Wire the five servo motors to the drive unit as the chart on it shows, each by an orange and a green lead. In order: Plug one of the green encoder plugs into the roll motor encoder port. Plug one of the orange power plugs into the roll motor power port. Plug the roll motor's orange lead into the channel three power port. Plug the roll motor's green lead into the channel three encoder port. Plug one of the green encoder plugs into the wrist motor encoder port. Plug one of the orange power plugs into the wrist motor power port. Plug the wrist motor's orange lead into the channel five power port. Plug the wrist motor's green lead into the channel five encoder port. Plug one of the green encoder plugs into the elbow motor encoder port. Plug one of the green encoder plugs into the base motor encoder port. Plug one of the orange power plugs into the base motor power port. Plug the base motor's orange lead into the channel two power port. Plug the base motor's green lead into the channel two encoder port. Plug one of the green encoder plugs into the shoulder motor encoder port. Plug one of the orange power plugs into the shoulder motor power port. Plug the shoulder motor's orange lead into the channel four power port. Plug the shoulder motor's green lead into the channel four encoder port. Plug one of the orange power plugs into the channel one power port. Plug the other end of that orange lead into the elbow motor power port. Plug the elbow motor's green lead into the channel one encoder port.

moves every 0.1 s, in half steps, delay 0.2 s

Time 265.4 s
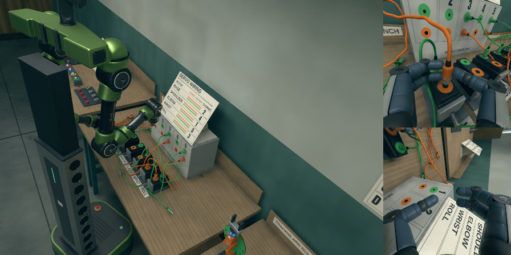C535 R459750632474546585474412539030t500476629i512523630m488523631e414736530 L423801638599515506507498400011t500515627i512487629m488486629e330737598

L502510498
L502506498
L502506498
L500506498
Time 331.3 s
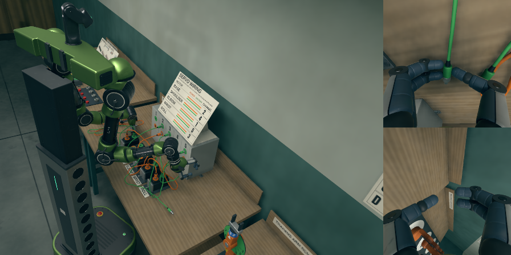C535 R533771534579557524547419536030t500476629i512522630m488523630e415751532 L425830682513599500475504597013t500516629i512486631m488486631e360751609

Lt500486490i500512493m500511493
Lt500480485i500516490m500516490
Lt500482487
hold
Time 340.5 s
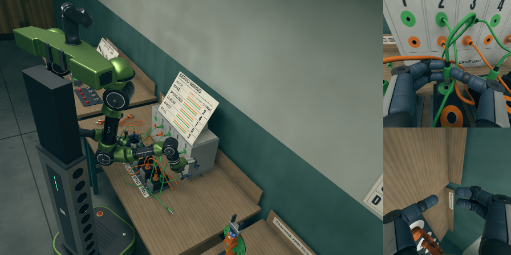C535 R533771534579557524547419536030t500476629i512522630m488523630e415751532 L448799624591510540540508408007t500513627i512488630m488489630e323750585

L498512500
L502510500
hold
L502506500
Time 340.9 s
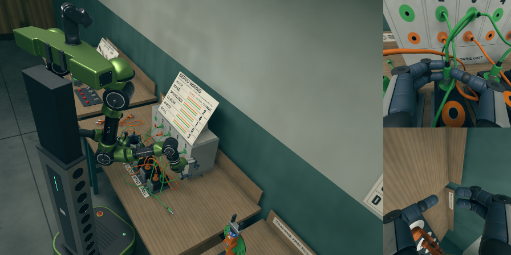C535 R533771534579557524547419536030t500476629i512522630m488523630e415751532 L448802624591513540539508408007t500513627i512488630m488489630e323750585

L500506500
L498506500
L498506500t500485490i500513493m500513493
Lt500484489i500515492m500514492
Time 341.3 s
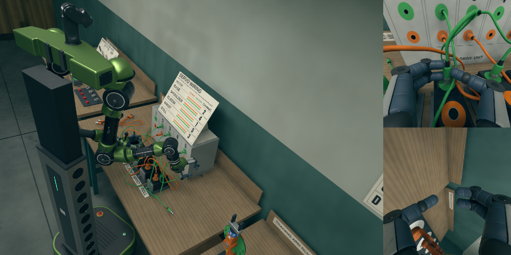C535 R533771534579557524547419536030t500476629i512522630m488523630e415751532 L448803624591512540539508408007t500513627i512488630m488489630e324750585

Lt500482487i500516491m500516491
hold
hold
L498510500
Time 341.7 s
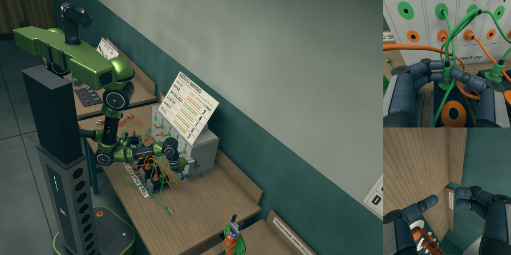C535 R533771534579557524547419536030t500476629i512522630m488523630e415751532 L448803625591512540539508408007t500512627i512488630m488489630e325750585

L498516500
L498522498
L496524498
L496524498500500502500
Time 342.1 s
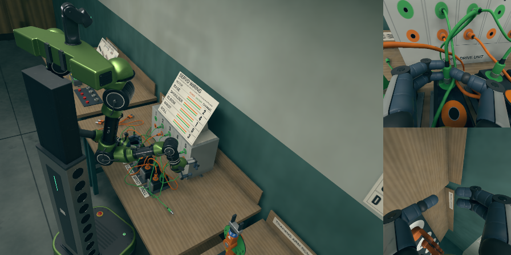C535 R533771534579557524547419536030t500476629i512522630m488523630e415751532 L448804625591512540539508408007t500512627i512488630m488489630e325750585

hold
L496510500
L496504500
L496500500
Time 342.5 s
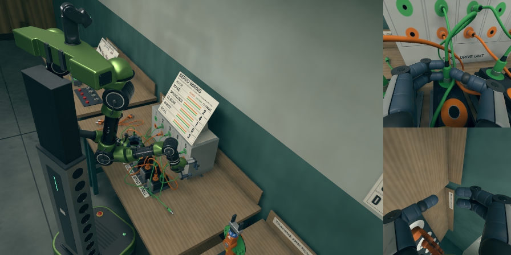C535 R533771534579556524547419536030t500476629i512522630m488523630e415751532 L448805625591512540539509409007t500512627i512488630m488489630e326751586

L496494500
hold
hold
L498496498
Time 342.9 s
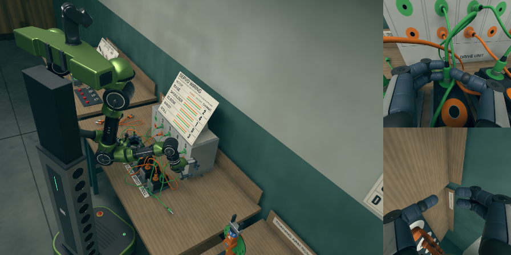C535 R533772534579557524547419536030t500476629i512522630m488523630e415751532 L448805625591513540539509409007t500512627i512488630m488489630e325750586

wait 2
Lt500483488
L498500498t500489493i500510494m500510494
Lt500502499i500498498m500498498
L494498496t500511503i500490500m500489500
L471492488t500512503i500489500m500488500
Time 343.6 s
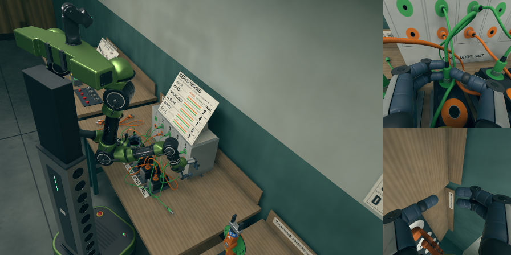C535 R533771534579557524547419536030t500476629i512522630m488523630e415751532 L448805625591513540539509409007t500512627i512488630m488489630e325750586

L447482478t500513503i500489501m500489501
L444456476t500509502i500495501m500495501
L457426481t500505501m500499500
L473402488t500499500
